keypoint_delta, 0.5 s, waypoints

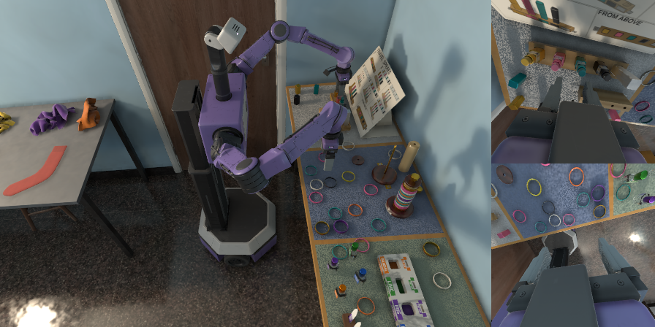R 221 950 803, 0 100 0, -5 0 -100, 94. L 401 1120 1401, 0 100 0, 4 0 -100, 42. Base. Camera 1263, -7 77 64, 100 9 0

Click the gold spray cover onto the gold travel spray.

R500500501500500500500499500 L386517607512500501486501497 B500500500
